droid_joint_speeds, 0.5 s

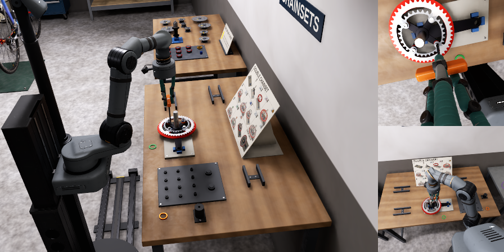R joints -16 -34 13 87 -29 96 -11, 422 303 209, 0 1 -100, 53 -85 -1, 27. Torso joints 718. Base. Camera 455 -1169 1070, 3 82 -57, 100 -8 -5

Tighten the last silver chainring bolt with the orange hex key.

[0.12, -0.17, 0.04, -0.06, -0.02, 0.04, -1.43, 1.00, 0.000, 0.000, 0.000, 0.000]
